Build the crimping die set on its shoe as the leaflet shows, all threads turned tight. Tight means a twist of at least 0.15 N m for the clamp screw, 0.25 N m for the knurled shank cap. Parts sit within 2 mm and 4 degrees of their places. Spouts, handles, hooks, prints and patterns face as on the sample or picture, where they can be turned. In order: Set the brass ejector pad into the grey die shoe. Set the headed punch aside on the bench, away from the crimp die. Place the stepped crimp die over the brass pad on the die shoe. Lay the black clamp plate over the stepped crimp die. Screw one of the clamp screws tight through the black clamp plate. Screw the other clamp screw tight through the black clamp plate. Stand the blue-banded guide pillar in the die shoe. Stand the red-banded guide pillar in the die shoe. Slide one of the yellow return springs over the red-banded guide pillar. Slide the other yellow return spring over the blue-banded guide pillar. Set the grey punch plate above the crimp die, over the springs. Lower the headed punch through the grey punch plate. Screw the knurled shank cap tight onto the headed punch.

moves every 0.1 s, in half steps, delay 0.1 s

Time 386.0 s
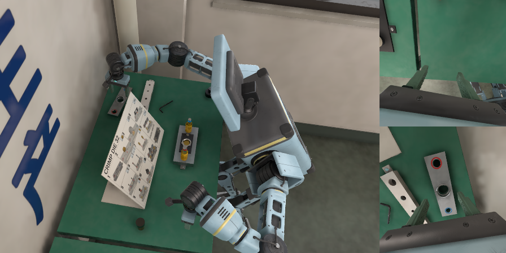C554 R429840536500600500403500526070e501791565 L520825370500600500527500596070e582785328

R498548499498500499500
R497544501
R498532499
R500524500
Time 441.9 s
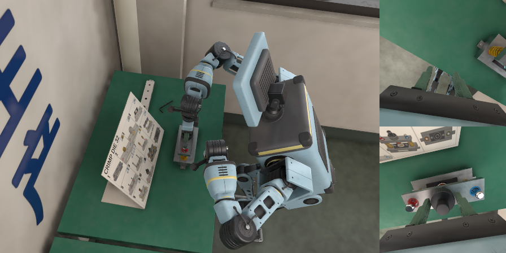C554 R517828470500600499488501599060e547769542 L540825416500600500479500598049e557778341

R500500500500382500500
R500500500500382500500
R500500500500380500500e495516504
R500500500502380501500
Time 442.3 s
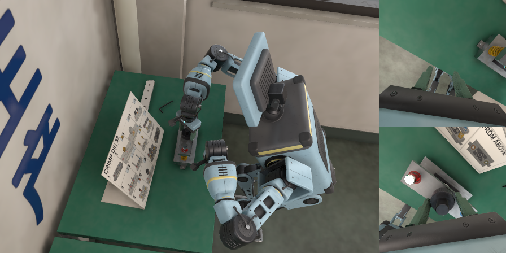C554 R516827470500600499415500552060e545774543 L540825416500600500479500598049e557778341

R503500499502382501500
R501502498500382500500
R500500500500390500500
R499500502500430500500
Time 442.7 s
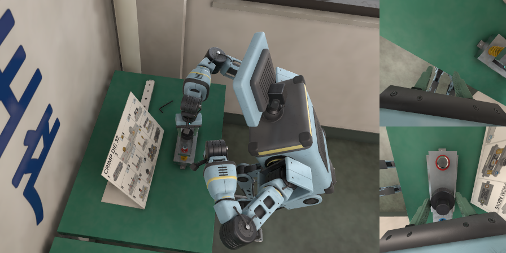C554 R517827470500600499405500469060e543779543 L540825416500600500479500598049e557778341

hold
hold
hold
R500500500500504500488
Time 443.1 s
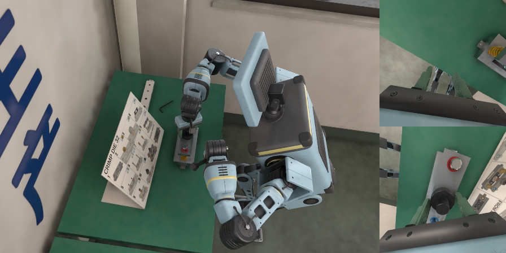C554 R517827470500600499409500459060e543780543 L540825416500600500479500598049e557778341

R500500500500512500500
R500500500500548500500
R500500500500584500500e505480499
R498500499500602500500
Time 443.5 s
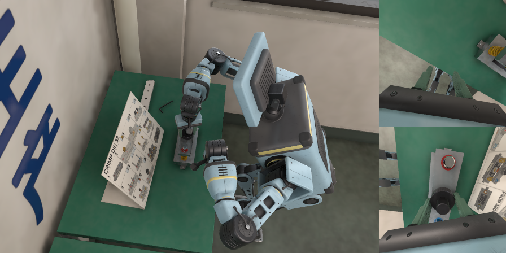C554 R517828470500600499400500492053e544778543 L540825416500600500479500598049e557778341

R498500499500604500492
R498500499500604500500
R498500499500604500500
R498500499500606500500e508478495
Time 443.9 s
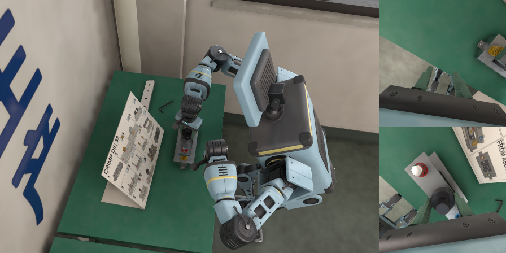C554 R517828470500600500424500565053e545774543 L540825416500600500479500598049e557778341

R498500499498606499500
R498500499498604499500
R498500499498604499500e510474495
R498500499497604501500
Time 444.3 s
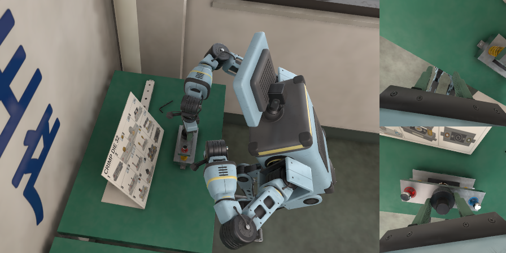C554 R517828470500600500492500600053e547769541 L540825416500600500479500598049e557778341

R498500499497606501500
R498500499497606501500
R498500499497604501500
R498500499497604501500e513472494
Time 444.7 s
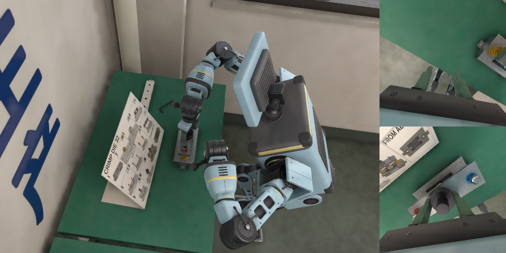C554 R517828470500600500565500576053e549764540 L540825416500600500479500598049e557778341

R498500499497598501500
R498500499497562501500
R500500500499524502500
R497498501499508502504
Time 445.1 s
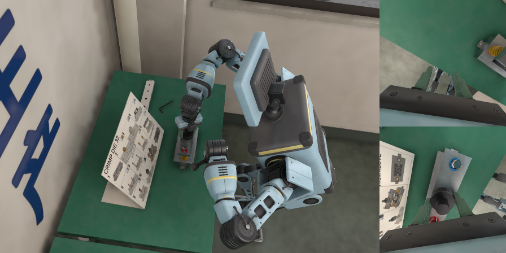C554 R517828470500600500591500541053e551761539 L540825416500600500479500598049e557778341

hold
hold
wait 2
R498500499499502502510
R498500499499500502508
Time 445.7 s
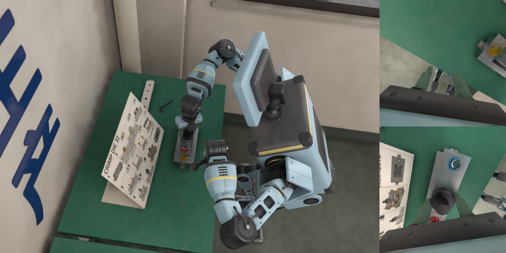C554 R517828470500600499592500540060e551761539 L540825416500600500479500598049e557778341

R500500500500500500500
R500500500500504500500
hold
R502500501
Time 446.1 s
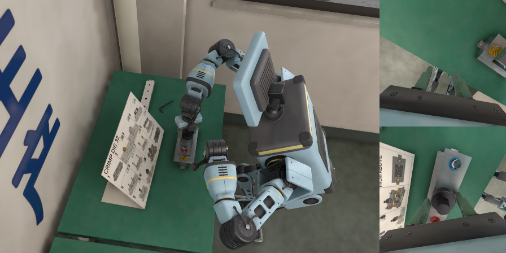C554 R517828470500600499592501539061e551760539 L540825416500600500479500598049e557778341

hold
hold
R500500500500502500487
R500500500500510500500
R500500500500532500500
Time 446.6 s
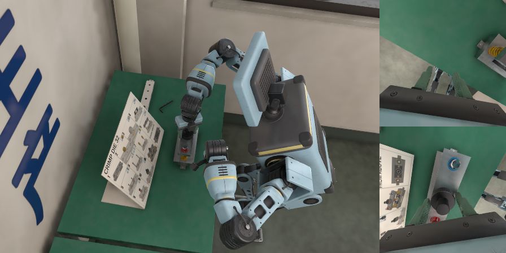C554 R517828470500600499593501538053e551760539 L540825416500600500479500598049e557778341

R498500499500552500500
R499500502500564500500
R498500503499562502492
R499500502499540502500
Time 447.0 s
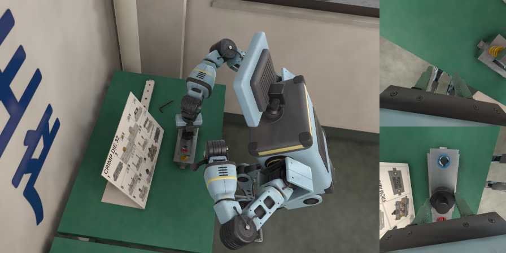C554 R517828470500600500600500502053e552757537 L540825416500600500479500598049e557778341

R499500502500518500504
hold
hold
hold
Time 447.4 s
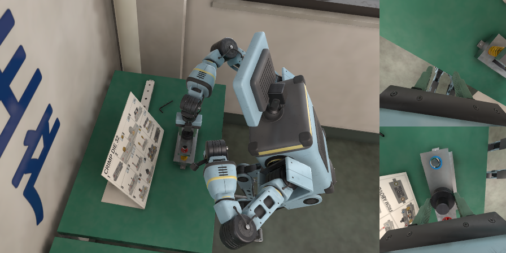C554 R517828470500600500600500493053e552757537 L540825416500600500479500598049e557778341

hold
R498500499500506500515
hold
hold
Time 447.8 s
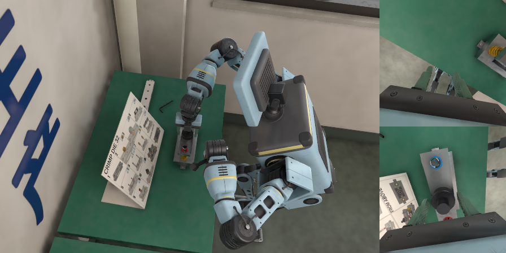C554 R517828470500600500600500491068e552757537 L540825416500600500479500598049e557778341

R502500501
hold
hold
hold
R500486500
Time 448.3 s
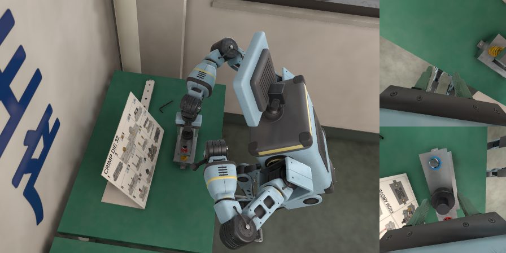C554 R517828470500600500600500490068e553757537 L540825416500600500479500598049e557778341

R500470500
R500452504
R499442513
R500446539e525476529
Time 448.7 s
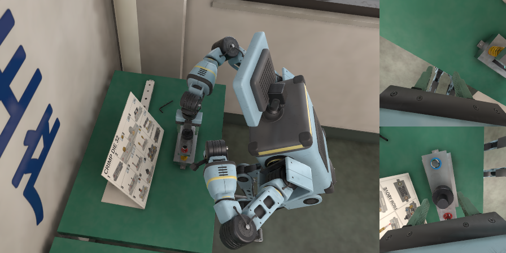C554 R517820471500600500600500490068e555754538 L540825416500600500479500598049e557778341

R499454567
R500462582e520498571
R500466582e513514575
R500478563e507520558
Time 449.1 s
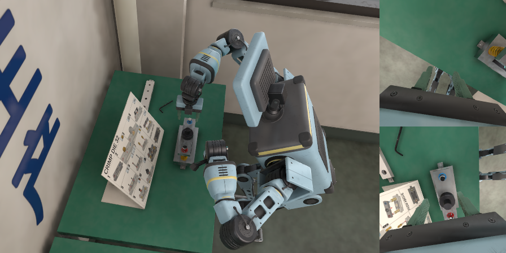C554 R517810485500600499600500490068e560753552 L540825416500600500479499598049e557778341

R500488539e502520539
R501494517e499514518
hold
R500500500
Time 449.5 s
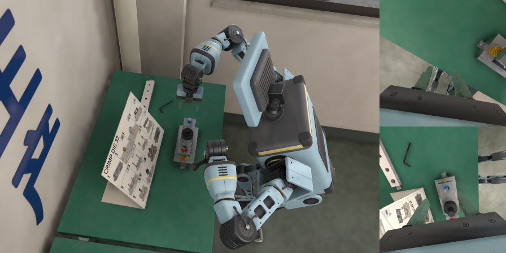C554 R517808493500600499600500490068e560756557 L540825416500600500479500598049e557778341

hold
hold
hold
hold
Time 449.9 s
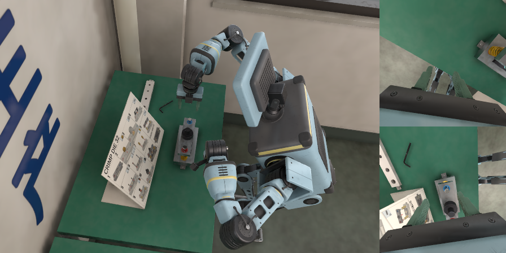C554 R517808493500600500600500490068e560756557 L540825416500600500479500598049e557778341

hold
hold
hold
hold
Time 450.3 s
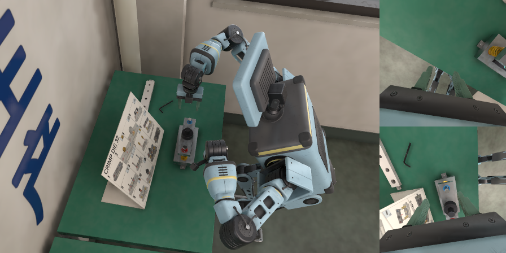C554 R517808493500600500600500490068e560756557 L540825416500600500479500598049e557778341

done
